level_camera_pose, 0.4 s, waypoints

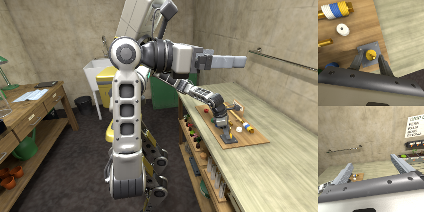R 133 89 363, 97 13 20, 21 -6 -98, 110. L 335 578 679, 37 91 -15, -37 0 -93, 44. Base. Camera 627, -3 49 87, 100 7 0
R533522341597513520521494402110 L584645420537591485463500407044 B500500500

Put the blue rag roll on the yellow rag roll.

L580633432538591480454500411044
